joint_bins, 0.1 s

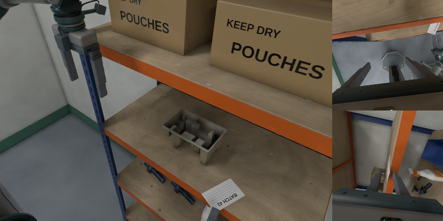R joints -27 20 24 136 56 -29 -114, 490 -376 12, 98 18 -5, -5 -2 -100, 39. L joints 131 25 -89 106 -49 97 -96, 437 67 348, 0 0 -100, 0 -100 0, 128. Torso joints 719. Camera 141 -473 721, 59 48 -64, 63 -78 0

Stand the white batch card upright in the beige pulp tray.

133 125 126 126 124 127 129 79 128 128 128 128 128 128 128 255 128
